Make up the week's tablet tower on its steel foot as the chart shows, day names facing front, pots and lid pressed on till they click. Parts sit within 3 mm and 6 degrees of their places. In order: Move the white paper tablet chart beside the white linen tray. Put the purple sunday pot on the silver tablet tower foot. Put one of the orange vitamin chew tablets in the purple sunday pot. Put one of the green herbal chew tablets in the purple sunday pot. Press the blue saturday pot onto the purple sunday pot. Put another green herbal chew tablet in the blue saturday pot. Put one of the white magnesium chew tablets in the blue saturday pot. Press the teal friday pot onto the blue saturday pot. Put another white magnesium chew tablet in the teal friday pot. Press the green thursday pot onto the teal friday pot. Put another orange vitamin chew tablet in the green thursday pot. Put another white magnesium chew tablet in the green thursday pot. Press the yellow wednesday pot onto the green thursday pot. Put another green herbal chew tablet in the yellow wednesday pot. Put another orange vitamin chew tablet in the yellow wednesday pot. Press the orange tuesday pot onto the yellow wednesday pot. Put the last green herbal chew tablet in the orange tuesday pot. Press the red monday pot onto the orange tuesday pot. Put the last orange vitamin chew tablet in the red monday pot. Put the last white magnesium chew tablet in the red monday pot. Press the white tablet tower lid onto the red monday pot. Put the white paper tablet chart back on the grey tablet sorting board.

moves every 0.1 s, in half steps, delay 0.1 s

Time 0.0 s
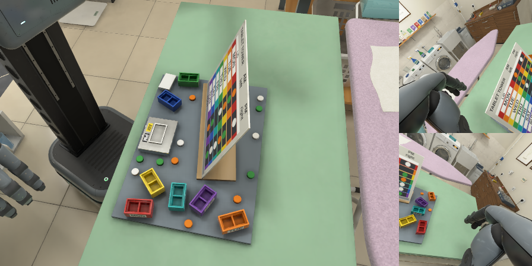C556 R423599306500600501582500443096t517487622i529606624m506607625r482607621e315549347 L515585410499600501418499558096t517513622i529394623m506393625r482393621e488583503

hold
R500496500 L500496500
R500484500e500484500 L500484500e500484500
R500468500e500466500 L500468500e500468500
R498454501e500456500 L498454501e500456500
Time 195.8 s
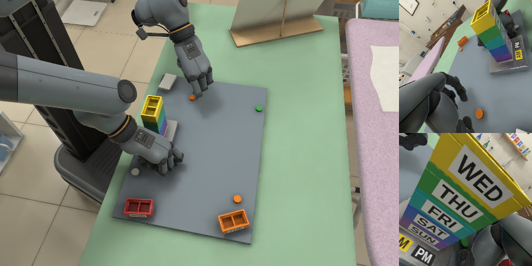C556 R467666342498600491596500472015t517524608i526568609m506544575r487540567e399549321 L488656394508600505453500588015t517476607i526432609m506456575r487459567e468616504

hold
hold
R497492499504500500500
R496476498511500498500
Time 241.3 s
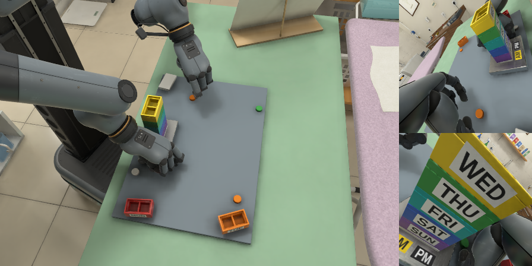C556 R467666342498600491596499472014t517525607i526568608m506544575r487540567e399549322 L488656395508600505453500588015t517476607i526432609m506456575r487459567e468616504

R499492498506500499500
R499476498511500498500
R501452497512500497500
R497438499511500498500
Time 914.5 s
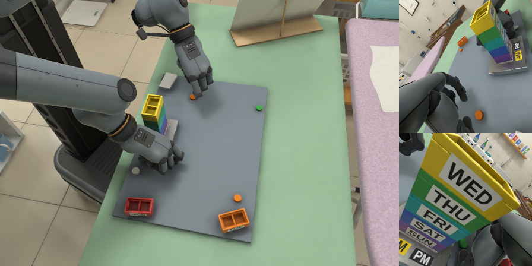C556 R467664343498600495595500470015t517524608i526568609m506544575r487540567e398546321 L489656394508600505453500588015t517476607i526432609m506456575r487459567e468616504

R500446500e481454504
R500464500
R500482500
hold
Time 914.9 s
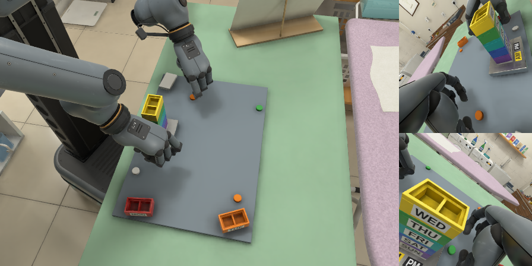C556 R467653343500600500595500470015t517524608i526568609m506544575r487540567e393538322 L488656394508600505453500588015t517476607i526432609m506456575r487459567e468616504

R500500500
hold
R501502502
R501516502496500500500
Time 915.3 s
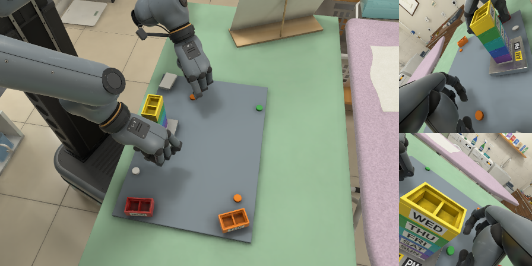C556 R467653343499600500595501470015t517524608i526568609m506544575r487540567e393537322 L488656394508600505453500588015t517476607i526432609m506456575r487459567e468616504

R501534502491500501500
R500548500489500502500
R500554500490500503500
R500544500492500502500
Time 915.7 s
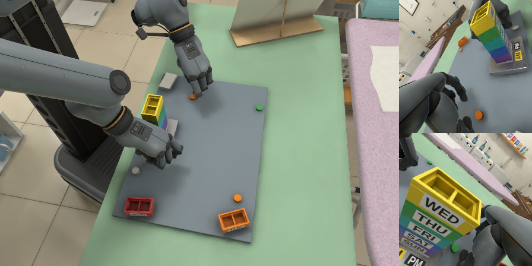C556 R467659343499600495596500470015t517524608i526568609m506544575r487540567e396542322 L488656394508600505453500588015t517476607i526432609m506456575r487459567e468616504

R499530503494500501500
R500518500
R500514500
hold
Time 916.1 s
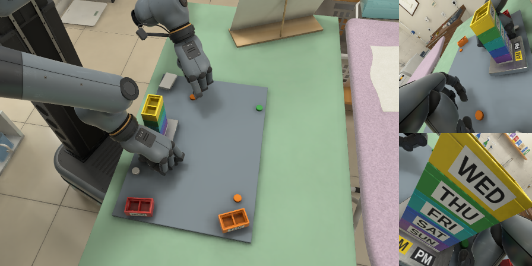C556 R467666343497600491595500470015t517524608i526568609m506544575r487540567e400548322 L488656394508600505453500588015t517476607i526432609m506456575r487459567e468616504

hold
hold
R497494499506500499500
R496476498511500498500
